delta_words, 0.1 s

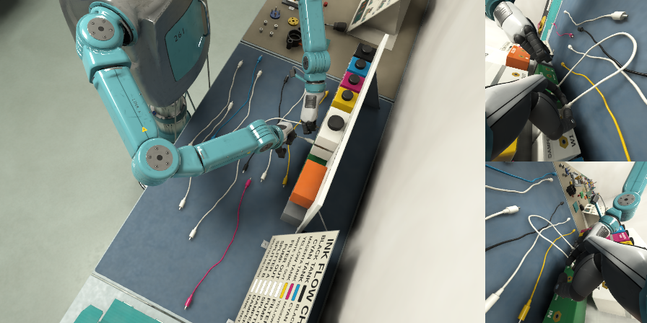R 198 1002 530, 39 90 -18, 43 0 90, 10, tips 17 29 107, 18 65 108, 6 43 74. L 293 1040 630, 36 93 -12, 32 -1 95, 1, tips 18 -36 106, 19 -57 108, 7 -46 61. Base. Camera 1088, 5 90 43, 100 -6 0

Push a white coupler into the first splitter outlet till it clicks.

R right 0t500500501i500500500m499500500 L right 0 tipaway 0 close 1t501493496i501508496m500500501
